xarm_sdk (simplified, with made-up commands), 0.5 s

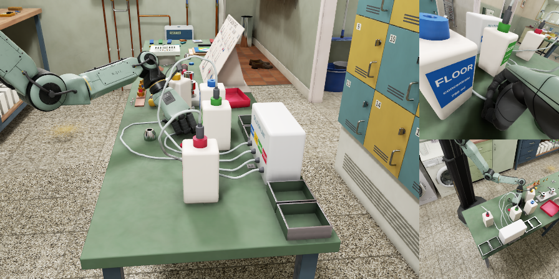R 714 87 -2, 36 1 -93, -2 -100 -1, 0, tips 23 44 129, 27 62 131, 8 52 84, -13 48 74. Camera 293 -928 516, 39 81 -45, 90 -44 0
arm.set_servo_cartesian([713.7, 87.3, -2.4, -179.2, -21.0, -1.3])
arm.set_gripper_position(0)
arm.move_thumb(23.5, 44.0, 128.7)
arm.move_index(27.3, 62.2, 131.4)
arm.move_middle(8.1, 52.2, 83.5)
arm.move_ring(-13.5, 48.5, 74.1)

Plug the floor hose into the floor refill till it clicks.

arm.set_servo_cartesian([702.4, 86.2, -4.5, -179.2, -21.0, 0.7])
arm.move_thumb(23.5, 52.0, 124.8)
arm.move_index(27.3, 54.2, 126.4)
arm.move_middle(8.1, 53.2, 76.6)
arm.move_ring(-13.5, 50.3, 68.2)
